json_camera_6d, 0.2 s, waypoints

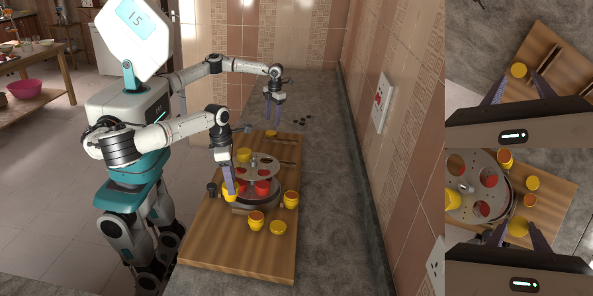R 32 122 1066, 19 84 50, -5 52 -85, 57. L 253 -139 1635, 1 86 52, 46 45 -76, 69. Base. Camera 832, -1 -86 -51
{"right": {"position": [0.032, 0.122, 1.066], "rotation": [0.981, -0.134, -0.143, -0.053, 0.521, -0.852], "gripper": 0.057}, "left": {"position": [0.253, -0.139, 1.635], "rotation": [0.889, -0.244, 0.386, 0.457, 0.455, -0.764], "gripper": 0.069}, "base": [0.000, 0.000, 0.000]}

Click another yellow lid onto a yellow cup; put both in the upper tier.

{"right": {"position": [0.030, 0.072, 1.075], "rotation": [0.981, -0.133, -0.142, -0.053, 0.521, -0.852], "gripper": 0.047}, "left": {"position": [0.253, -0.139, 1.635], "rotation": [0.889, -0.244, 0.387, 0.457, 0.454, -0.765], "gripper": 0.069}, "base": [0.000, 0.000, 0.000]}
